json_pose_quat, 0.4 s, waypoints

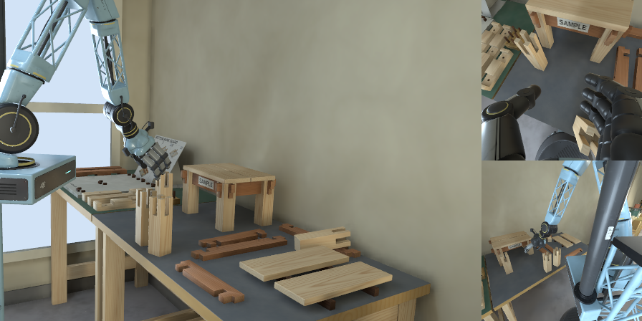R 386 480 264, 36 53 -77, 77 -63 -8, 78, tips 0 -52 176, 30 50 178, 0 50 178, -30 50 178. Base. Camera 638 -1277 565, 5 99 -15, 100 -4 5
{"arm": {"position": [0.386, 0.480, 0.264], "rotation": [0.178, -0.856, -0.390, -0.290], "gripper": 0.078, "thumb": [0.000, -0.052, 0.176], "index": [0.030, 0.050, 0.178], "middle": [0.000, 0.050, 0.178], "ring": [-0.030, 0.050, 0.178]}, "base": [0.000, 0.000, 0.000]}

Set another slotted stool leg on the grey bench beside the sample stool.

{"arm": {"position": [0.438, 0.322, 0.276], "rotation": [0.124, -0.873, -0.423, -0.207], "gripper": 0.079, "thumb": [0.000, -0.053, 0.175]}}
